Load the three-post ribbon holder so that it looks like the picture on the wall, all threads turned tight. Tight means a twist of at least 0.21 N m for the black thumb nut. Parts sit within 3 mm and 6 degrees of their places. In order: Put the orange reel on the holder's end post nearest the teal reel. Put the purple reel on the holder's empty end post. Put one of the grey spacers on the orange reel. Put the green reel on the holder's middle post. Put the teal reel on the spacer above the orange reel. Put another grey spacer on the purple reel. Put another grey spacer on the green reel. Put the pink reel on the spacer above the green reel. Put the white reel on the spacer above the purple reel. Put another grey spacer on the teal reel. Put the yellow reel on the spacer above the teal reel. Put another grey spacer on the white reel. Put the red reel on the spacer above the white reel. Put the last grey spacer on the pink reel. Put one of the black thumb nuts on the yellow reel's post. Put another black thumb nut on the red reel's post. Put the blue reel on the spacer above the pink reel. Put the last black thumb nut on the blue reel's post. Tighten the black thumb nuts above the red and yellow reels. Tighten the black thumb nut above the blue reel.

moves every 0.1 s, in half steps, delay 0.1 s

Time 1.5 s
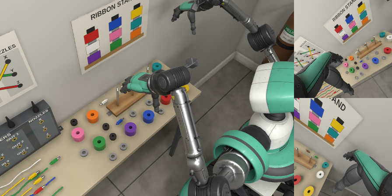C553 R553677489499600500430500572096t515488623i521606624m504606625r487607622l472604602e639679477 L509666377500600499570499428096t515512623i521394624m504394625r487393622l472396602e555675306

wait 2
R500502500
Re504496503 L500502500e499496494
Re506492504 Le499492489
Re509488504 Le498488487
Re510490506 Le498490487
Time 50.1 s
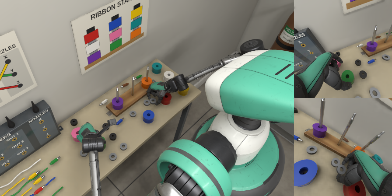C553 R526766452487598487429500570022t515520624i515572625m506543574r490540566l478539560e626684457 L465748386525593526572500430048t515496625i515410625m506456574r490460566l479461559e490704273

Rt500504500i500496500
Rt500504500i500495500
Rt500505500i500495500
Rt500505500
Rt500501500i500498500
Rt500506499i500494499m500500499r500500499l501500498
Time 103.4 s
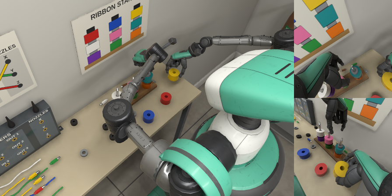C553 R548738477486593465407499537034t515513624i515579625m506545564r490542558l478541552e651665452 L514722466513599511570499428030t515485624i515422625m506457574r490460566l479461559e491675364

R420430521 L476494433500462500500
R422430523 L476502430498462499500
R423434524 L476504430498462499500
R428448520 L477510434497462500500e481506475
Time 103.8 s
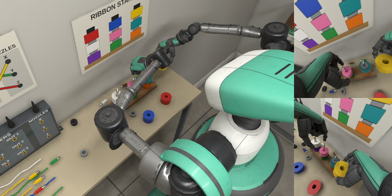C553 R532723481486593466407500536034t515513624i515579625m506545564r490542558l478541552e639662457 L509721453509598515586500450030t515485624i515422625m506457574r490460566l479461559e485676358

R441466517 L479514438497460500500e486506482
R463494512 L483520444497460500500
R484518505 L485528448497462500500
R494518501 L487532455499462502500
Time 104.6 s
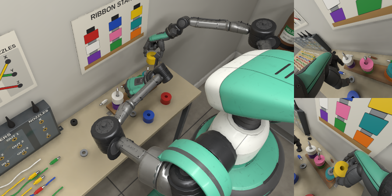C553 R521720484486593466407500537034t515513624i515579625m506545564r490542558l478541552e627661460 L502732433500599517600500502030t515485624i515422625m506457574r490460566l479461559e483684353

L497566485499462502500e526530512
L497572490499462502500e533534513
L499572494500464500500e537536514
L500560497500472500500
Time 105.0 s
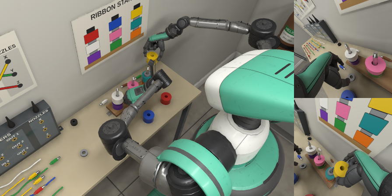C553 R521720485486593466407500537034t515513624i515579625m506545564r490542558l478541552e627661460 L501746430494599515596501529030t515485624i515422625m506457574r490460566l479461559e488691355

L501546498500480500500
L501526498500488500500
hold
hold
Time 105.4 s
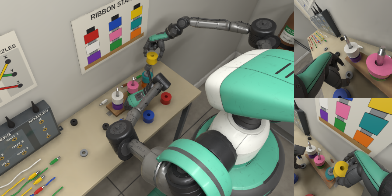C553 R521721485486593466407500537034t515513624i515579625m506545564r490542558l478541552e627661460 L501754430493599514591501541030t515485624i515422625m506457574r490460566l479461559e494696357

hold
hold
R492496478
R480492457
R478496453
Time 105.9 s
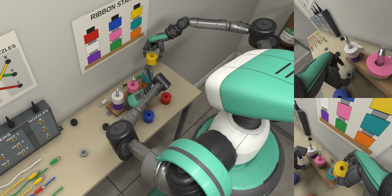C553 R520720482486593466407500537034t515513624i515579625m506545564r490542558l478541552e627660460 L501754430493599514591501541030t515485624i515422625m506457574r490460566l479461559e494696357

R483506464 L500502500
R492522481e494498501 L501520498
R498534493 L503540500503502500500
R499540502 L503554500
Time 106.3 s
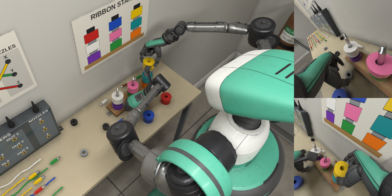C553 R517723476486593466407500537034t515513624i515579625m506545564r490542558l478541552e626660460 L501757429493599515591501541030t515485624i515422625m506457574r490460566l479461559e494696357

R500544500 L500552500t500497500i500503500
R500544500 L501544498t500496500i500504500
R501542498 L501532498t501492499i501507499m500500497r500500497l500500498
R501526498 L501518498t500499500i500501500m499500500r500500501l500500501
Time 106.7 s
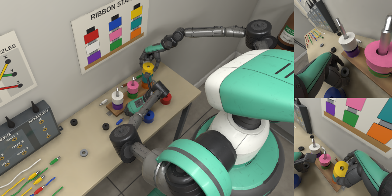C553 R517732476486593466407500536034t515513624i515580625m506545564r490542558l478541552e624663461 L502767429493599516591500540026t515482624i515425625m506457574r490460566l479461559e497701356

Lm500500501r500500501l500500501
L498504499
Li499497500
Rt500505500i501494500 Lt500499500i500501500
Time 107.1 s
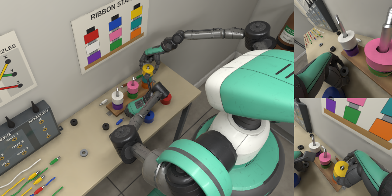C553 R517734476486593466407500537034t515514624i515580625m506545564r490542558l478541552e623664461 L502768430493598516592500540023t515480624i515427625m506457574r490460566l478461560e497701356

R500500500t500502500i500498500 Lt500496500i500504500
Rt500499500i500501500
Rt500499500i500501500 Lt500496500
Rt500498500i500502500 Lt500495500i500504500
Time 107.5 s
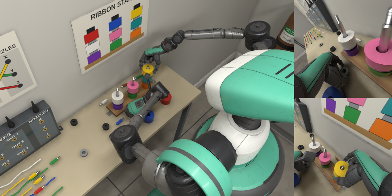C553 R517734476486593466407500537036t514513624i515582625m506545564r490542558l478541552e623664461 L502768430493598516592500540021t515479624i515429625m506457574r490460566l478461560e497701356

R499500502t500497500i500502500 Li500504500
Rt500494500i500505500m500500502r500500501l500499501 Lt500495500
Rt500493500i500506500m500499505r500498503l501498503 Lt500494500i500501500
Rt501495500m500499507r500497504l501498503 Lt500495499i500504499m500500499
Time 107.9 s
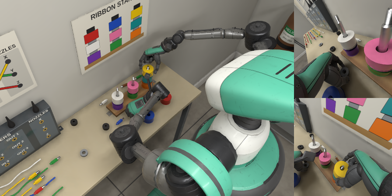C553 R517734476486593466407500537042t514508624i515586626m506545566r490541558l478541553e623664461 L502768430493598516592500540019t515478625i515431626m506457574r490460566l478461560e498701356

Rr500499505l500499505 Lt501492498i501507498m500500497r500500497l501500497
Rm500500504l500500504 L497504498
Rm500500503r500501503 L497492498t500491499m500500497r500500497e495490504
Rl500500502 L497482498m500500497r500500497l500500498
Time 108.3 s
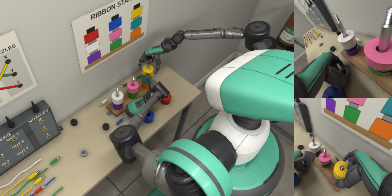C553 R517734476486593466407500537047t515504624i515589625m506544573r490540564l479539558e623664461 L502768430493598516592500540018t516478624i516433625m507457572r490460563l479461557e497701356

Rr500500502 L497482500i500506499m500500497l500500498
L500492500m500500497r500500497l500500498
Lt501493498m500500497r500500497l501499498
hold
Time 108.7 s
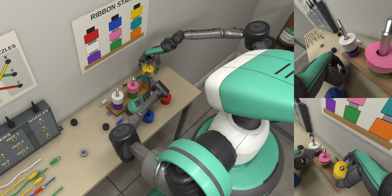C553 R517734476486593466407500537047t515504624i515589625m506544574r491540566l478539559e623664461 L501765429493598516591500540017t515476625i515432625m507456568r490460560l479461555e496700356

Li501508498m500499498r500499498l500499498
hold
R501486498 L500486500500504500500
R504464495 L501462498500510500500i501507499m500500499r500498499
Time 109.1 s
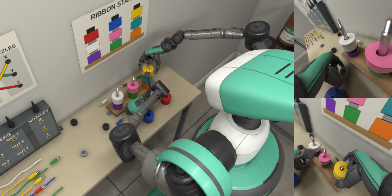C553 R517734476486593466407500537047t515504624i515589625m506544574r491540566l478539559e623664461 L501765430493598516592500540018t515476624i515432625m507456565r490459558l479459553e496700356

R513442490t500499500i500501500 L501434498500520500500
R523432480e538466494 L500414497500526500500
R540438468 L498400499500530500500
R557452453 L496396499498532499500e455448486
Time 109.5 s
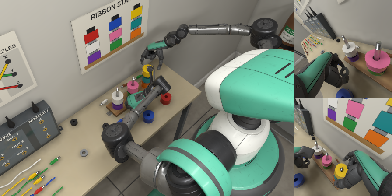C553 R520722473486593466407499537048t515504624i515589625m506544574r491540566l478539559e628660460 L502751429495598517596500526017t515476624i515432625m507456565r490458557l479459552e491695354

R570474443 L490402500498534499500e455448483
R573488438 L480410502500534500500e459450478
R568508442 L469420504500534500500
R559526450 L455430506500534500500
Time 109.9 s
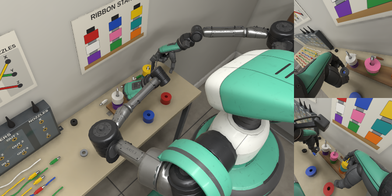C553 R534718462486593467407499537048t515504624i515590625m506544574r491540566l478539559e644659455 L499731430500598517600500503017t515476624i515432625m507456565r490458557l479459552e481685350

R545552462 L442442506500534500500
R530572475 L433452508500536500500
R515590487 L430464509500534500500
R506600495 L434478510500530500500
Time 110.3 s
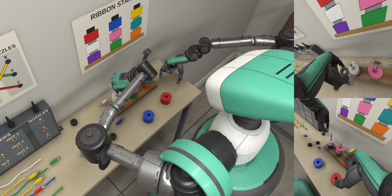C553 R543729455486593466407499537048t515504624i515590625m506544574r491540566l478539559e653662451 L487720431504599516598500478017t515476624i515432625m507456565r490458557l479459552e474678342

R501592498 L451498508500524500500
R501574498 L474518505500516500500e492500481
R503548500e483504509 L492524501e496502489
L498514499
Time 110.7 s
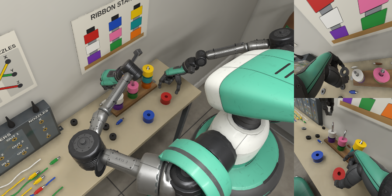C553 R543747455487593466407500536048t515504624i515590625m506544574r491540566l478539559e648665453 L479721433507599515593499463017t515476624i515432625m507456565r490458557l479459552e471676335

hold
R500498500
hold
hold
L509506517
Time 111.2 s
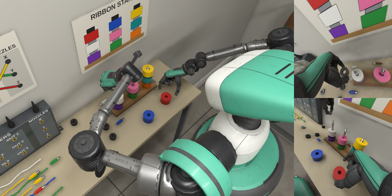C553 R543748455486593466407500537048t515504624i515590625m506544574r491540566l478539559e647665454 L479722432507599515593499464017t515476624i515432625m507456565r490458557l479459552e470676335

L517514531
L519522535
L514526528
L508528516
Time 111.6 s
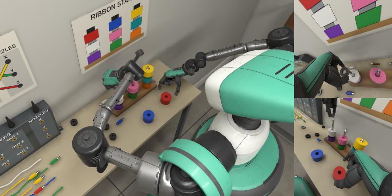C553 R543748455486593466407500537048t515504624i515590625m506544574r491540566l478539559e647665454 L481725437507599515593499464017t515476624i515432625m507456565r490458557l479459552e473677339

R498502499 L502530504
R497520500 L501532498t499493499i501508498
R499540502 L500534497
R499552502 L500544500
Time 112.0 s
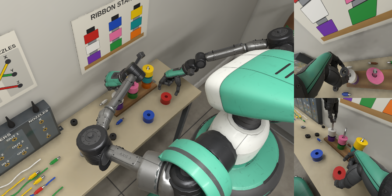C553 R543750455486593466407500537048t515504624i515590625m506544574r491540566l478539559e646665454 L482731439507599515593499464017t515476624i515432625m507456565r490458557l479459552e475680341

R500554503500502500500t500503500i500498500 L500550500e504514498
R502546501e484518505 L500548500
R500532500t500507500i501493500m500500498r500501498l501500498e492520501 L500536500
R500516500502500501500t499500500i501500500m500500501r499500500l501500500e497510500 L501520498
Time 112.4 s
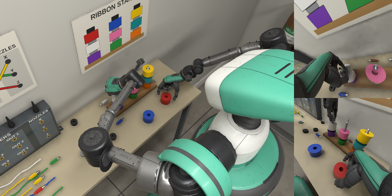C553 R542760455486593466407500537046t515506624i515588625m506544574r491540566l478539559e641668456 L482740439507599515593499464018t514477624i515433625m507456565r490458557l479459552e476683341

Rt500505500i500496500m500500499r499500500 L501506498
Rt500499500i500501500m500500501r500500501l500500501 Lt502492499
Rt500501500i499498500 Lt501494499i500505499
Rt500504500i500495500 Lt500498500i500502500
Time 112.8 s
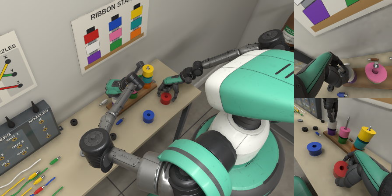C553 R542762455486593466407499537040t515509624i515584626m506544573r490540566l479539559e641670456 L482743439507599515593499464018t514477624i515433625m507456565r490458557l479459552e476684341

Rt500504500i500495500 Lt499501500i500499500
Rt500504500i500495500 Lt499502500i500499500
Rt500504500i500499500 Lt499502500i500498500
Rt500502500i500497500 Lt500503500i500498500
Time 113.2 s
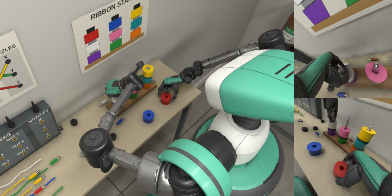C553 R542762455486593466407499537035t515512624i515580626m506544574r490540566l479539559e641670456 L482743439507599515593499464020t514478624i515431625m507456565r490458557l479459552e476684341

Rt501506499i501493499m500500497r500500497l500500498 Lt500506500i500494500m500500502r500501501l500500501
Lt500508500i500492500m500501505r500501502l501502503
Rt500507499i500492499m500500497r500500497l501500497 Lt501505500i500494500m500500506r500503504
Rt500508500m500500497r500500497 Lt501501500m500500506r500501506l501502503
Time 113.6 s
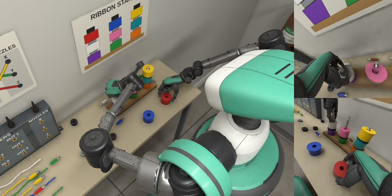C553 R542762455486593466407499537034t515512624i515579625m506544572r490540564l479539558e641670456 L482743439507599515593499464028t514483624i515425625m507456567r490458558l479460554e476684341

Rm500500497l501501498 Lm500500504l500500502
Rm500500497r500500497l500500498 Lm500500503r499499503l500500502
Lr500500502l500500502
Rm500500497r500501498l500500498 Lr500500502
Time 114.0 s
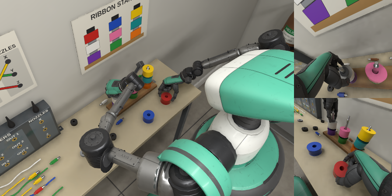C553 R542762455486593466407499537034t515513625i515579625m506544568r491540560l479539555e641670456 L482743439507599515593499464030t515485624i515422625m507456573r490460564l479461557e476684341

Ll500500501
R500494500 L500496500500502500500l500499501
R498474499m500501499r499501499l500501499 L498480496
R496448499 L493462487500504500500i500499500
R490422500 L481466462500510500500
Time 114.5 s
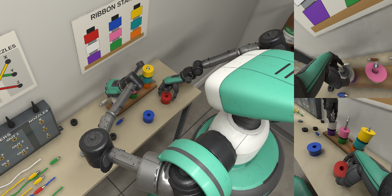C553 R542760455486593466407499537034t515513625i515579625m506544565r490541559l479540553e642669456 L482742439507599515593499463030t515485624i515422625m507456574r490460566l479461559e476684341

R481410498 L467482439500516500500
R471408495 L455508417501522498500e464488399
R461412495 L450524405501526498500
R450418496 L448530401500526500500
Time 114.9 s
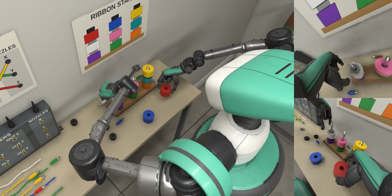C553 R539744455486593467407499537034t515513625i515579625m506545565r490542558l478541553e646665455 L476738428508599515589499453031t515484624i515422625m507456574r490460566l479461559e469681327

R442426493 L448532401500526500500
R432432493e447478520 L448532404500528500500
R422438493e436474521 L446532403500528500500
R412444493e418474520 L448532401498526499500
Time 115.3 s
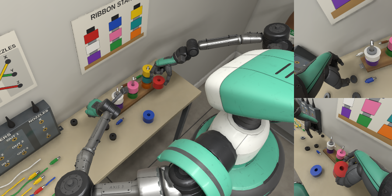C553 R528728454486593466407499537034t515513625i515579625m506545565r490542558l478541553e639662457 L466744408511599513578500437031t515484624i515422625m507456574r490460566l479461559e467679303

R406450490e414478517 L446530403500526497500
R399454490e407478512 L448530404501526498500
R399458490e407480506 L450528408500524500500
R403462491 L459522425500520500500
